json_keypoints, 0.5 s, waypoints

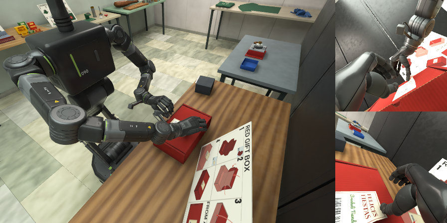R 602 92 118, 15 50 -86, 51 70 50, 60, tips 15 9 124, 21 84 125, 4 84 125, -12 85 122, -27 87 109. L 451 87 132, 87 -12 -47, -46 9 -88, 17, tips 14 -31 124, 22 -62 125, 4 -62 125, -12 -63 122, -28 -65 109. Base. Camera 755 -370 712, -39 59 -71, 84 54 -1
{"right": {"points": [584.0, 32.7, 220.5, 581.1, 64.2, 98.0, 622.4, 120.5, 137.9], "thumb": [14.8, 8.9, 124.2], "index": [21.2, 84.3, 125.4], "middle": [4.0, 84.4, 125.3], "ring": [-12.3, 84.6, 121.5], "little": [-27.3, 87.3, 109.4]}, "left": {"points": [346.1, 101.5, 188.3, 442.3, 88.4, 115.5, 459.3, 85.2, 147.7], "thumb": [14.4, -30.8, 124.3], "index": [21.5, -62.4, 125.1], "middle": [3.6, -62.3, 125.4], "ring": [-12.4, -62.7, 121.8], "little": [-28.0, -64.8, 109.3]}, "base": [0.0, 0.0, 0.000]}

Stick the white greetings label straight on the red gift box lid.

{"right": {"points": [585.8, 31.4, 213.1, 580.4, 60.2, 88.6, 625.3, 122.4, 132.5], "thumb": [10.6, 0.4, 123.5], "index": [21.4, 84.4, 125.4], "middle": [4.0, 84.0, 125.3], "ring": [-12.2, 84.7, 121.5], "little": [-28.0, 87.4, 109.5]}, "left": {"points": [345.9, 101.2, 194.0, 442.4, 88.1, 121.6, 459.2, 85.4, 153.6], "thumb": [14.4, -30.9, 124.3], "index": [21.5, -62.5, 125.0], "middle": [3.6, -62.3, 125.5], "ring": [-12.4, -62.9, 121.9], "little": [-27.9, -64.1, 109.3]}, "base": [0.2, -0.3, 0.000]}
